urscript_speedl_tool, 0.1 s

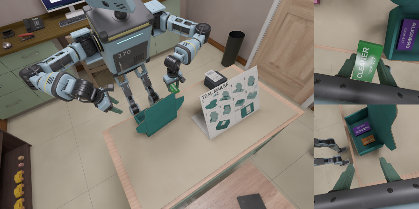R -265 625 474, 41 89 20, 44 0 -90, 61. L 32 767 711, 1 100 1, -90 1 -44, 49. Base. Camera 917, -8 79 60, 100 10 0

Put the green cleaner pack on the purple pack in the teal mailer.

speedl(in_tool([0.000, 0.000, 0.000, 0.00, 0.00, 0.00]), a=5) # right
rq_move(114) # right
speedl(in_tool([0.000, 0.000, 0.000, 0.00, 0.00, 0.00]), a=5) # left
rq_move(148) # left
set_base([-0.025, -0.154, 0.20])
